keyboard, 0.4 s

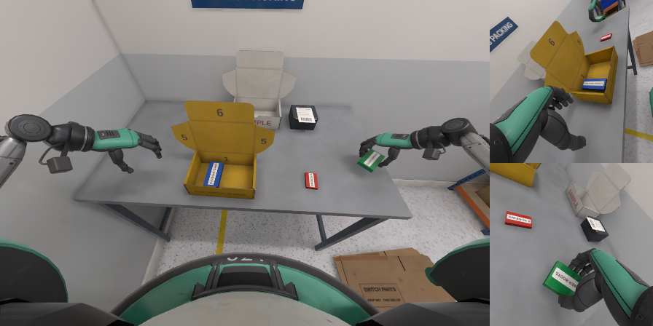R 487 491 392, 0 100 0, -68 0 74, 53, tips 16 11 124, 21 79 125, 4 78 125, -13 78 122, -27 75 109. L -306 393 303, 5 100 7, -78 8 -62, 73, tips 15 -3 124, 21 -90 125, 4 -91 125, -13 -91 122, -27 -89 109. Base. Head 0 52. Camera 1418, 0 80 60, 100 0 0

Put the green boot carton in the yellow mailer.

R> r2 x15 L> x1
